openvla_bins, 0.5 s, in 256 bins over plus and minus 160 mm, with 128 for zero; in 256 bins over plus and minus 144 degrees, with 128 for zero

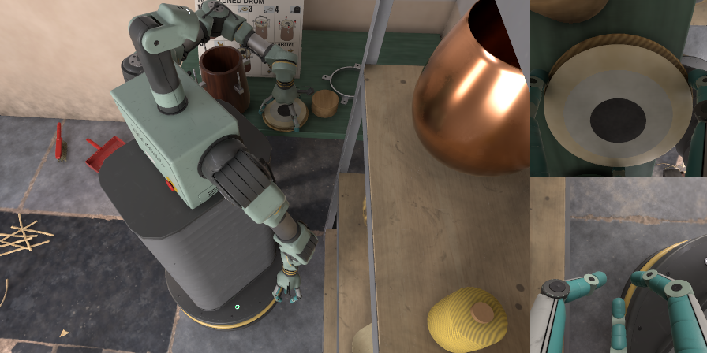R 85 482 1472, -6 83 56, -82 -36 45, 36, tips 0 -26 146, 22 13 147, -22 13 147. L 77 -242 1397, 5 53 85, 43 75 -50, 142, tips 0 92 140, 80 -46 140, -81 -46 140. Base. Camera 1839, -4 -53 -85

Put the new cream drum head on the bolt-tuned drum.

128 128 128 128 128 128 64 128 128 128 128 128 128 128 128 128 125 94 74 128 128 128 255 128 128 128 128 128 128 128 128 128 128 128 128
